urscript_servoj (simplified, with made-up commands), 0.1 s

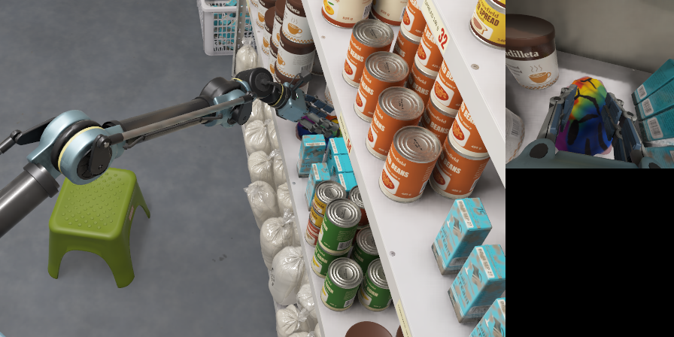R joints -83 76 111 -44 50 55, 522 1134 633, 59 58 -56, 70 -72 0, 56. Camera 1034 -55 1943, -33 54 -77, 80 60 8
servoj([-1.4530, 1.3283, 1.9415, -0.7641, 0.8726, 0.9655])
rq_move(135)

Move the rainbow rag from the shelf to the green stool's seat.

servoj([-1.4448, 1.3858, 1.9118, -0.7620, 0.8633, 0.9600])
